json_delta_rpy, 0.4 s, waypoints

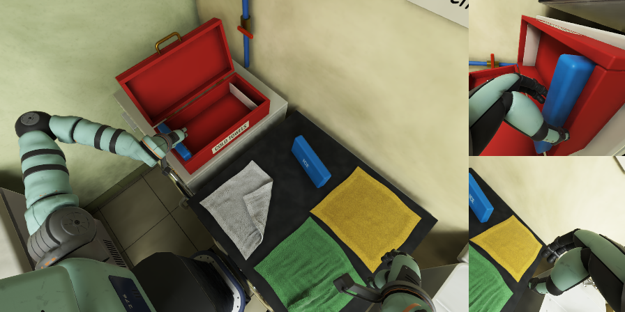R 508 -246 1165, 0 0 -100, 100 0 0, 38, tips 13 14 104, 18 65 105, 4 65 105. L 405 411 952, -4 53 -85, -100 -2 3, 55, tips 13 -5 105, 18 -73 105, 3 -73 105. Base. Camera 322 -85 1693, 24 37 -90, 75 -66 -7

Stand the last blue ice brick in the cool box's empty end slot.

{"right": {"position": {"x": 0.3, "y": 0.1, "z": -0.1}, "rotation": {"roll": 0.0, "pitch": -0.1, "yaw": 0.0}, "grip": 0.48, "thumb": {"thumb_x": 0.0, "thumb_y": -0.8, "thumb_z": 0.2}, "index": {"index_x": 0.0, "index_y": 0.2, "index_z": 0.2}, "middle": {"middle_x": 0.0, "middle_y": 0.2, "middle_z": 0.0}}, "left": {"position": {"x": 8.5, "y": -20.7, "z": 40.0}, "rotation": {"roll": -0.2, "pitch": -0.1, "yaw": 0.0}, "grip": 0.67, "thumb": {"thumb_x": -0.1, "thumb_y": 0.0, "thumb_z": -0.2}, "index": {"index_x": 0.0, "index_y": 0.0, "index_z": 0.4}, "middle": {"middle_x": 0.4, "middle_y": -0.1, "middle_z": 0.4}}, "base": {"forward": 0.0, "left": -0.5, "turn_left": 0.0}}
